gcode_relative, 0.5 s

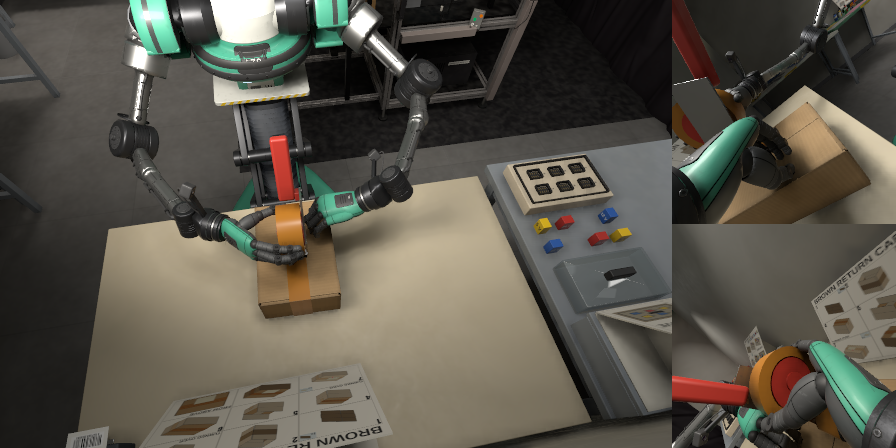R 586 31 1043, -19 98 -5, 97 19 13, 96, tips 15 -8 123, 21 112 120, 4 113 123, -13 109 121, -28 105 102. L 518 104 925, -1 -35 -94, 4 94 -35, 13, tips 14 -33 125, 21 -61 125, 4 -61 125, -12 -61 122, -28 -63 109. Base. Camera 988 57 1711, -50 9 -86, 17 98 0

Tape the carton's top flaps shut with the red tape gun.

T1 G91 G1 X0.0 Y0.0 Z0.0 A0.0 B0.0 C0.0 S90.1
T2 G91 G1 X0.4 Y-0.2 Z1.1 A0.0 B0.0 C0.0 S25.7
M100 (base) 0.3 0.0 0.0
